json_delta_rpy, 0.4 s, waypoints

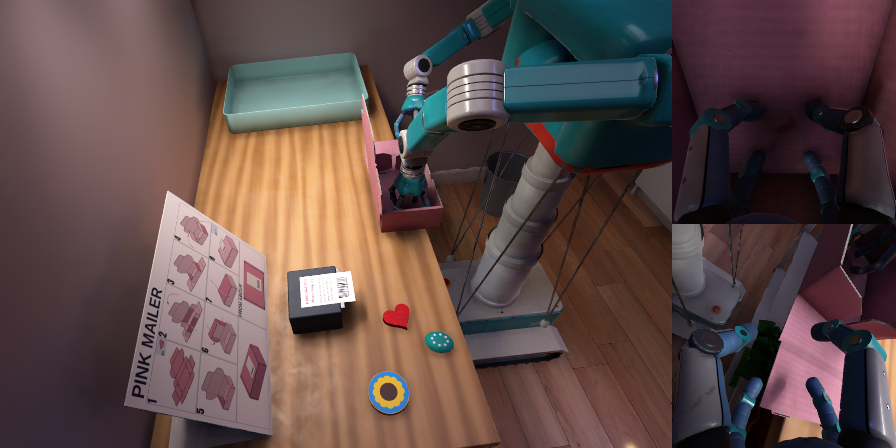R 306 -248 41, 15 70 -70, 98 -21 0, 70, tips 0 -41 123, 42 0 123, 0 42 123, -42 0 123. L 383 25 15, 1 1 -100, -71 -71 -1, 60, tips 0 37 123, 35 0 123, 0 -37 123, -37 0 123. Base. Camera 605 751 795, -2 -66 -75, -99 9 -6

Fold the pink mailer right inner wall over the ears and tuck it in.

{"right": {"position": {"x": 24.3, "y": -1.1, "z": -16.2}, "rotation": {"roll": 0.7, "pitch": -0.3, "yaw": -0.2}, "grip": 0.56, "thumb": {"thumb_x": 0.0, "thumb_y": -0.1, "thumb_z": 0.0}, "index": {"index_x": 0.3, "index_y": 0.0, "index_z": 0.0}, "middle": {"middle_x": 0.0, "middle_y": 0.4, "middle_z": -0.2}, "ring": {"ring_x": 0.1, "ring_y": 0.0, "ring_z": -0.2}}, "left": {"position": {"x": -1.6, "y": 2.4, "z": -12.4}, "rotation": {"roll": 0.2, "pitch": 0.6, "yaw": 0.0}, "grip": 0.49, "thumb": {"thumb_x": 0.0, "thumb_y": 1.9, "thumb_z": 0.4}, "index": {"index_x": 11.0, "index_y": 0.0, "index_z": 2.0}, "middle": {"middle_x": 0.0, "middle_y": -1.0, "middle_z": 0.0}, "ring": {"ring_x": 3.0, "ring_y": 0.0, "ring_z": 1.0}}}
